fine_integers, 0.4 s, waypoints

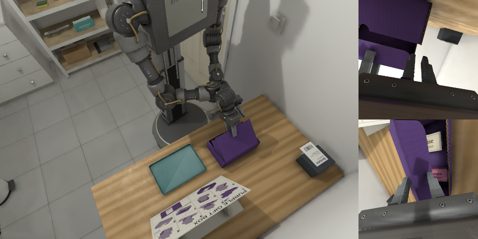R 516 -38 892, 45 -7 -89, -88 13 -46, 38. L 466 97 845, 97 -20 -11, 20 98 -2, 14. Base. Camera 778 -505 1851, -44 27 -86, 61 79 -6
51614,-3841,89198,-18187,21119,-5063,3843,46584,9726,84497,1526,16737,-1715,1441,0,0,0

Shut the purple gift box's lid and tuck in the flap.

50169,-3741,85887,-18053,20676,-5497,2342,50869,13623,87152,-178,17308,-4085,2218,-5,-1,-1
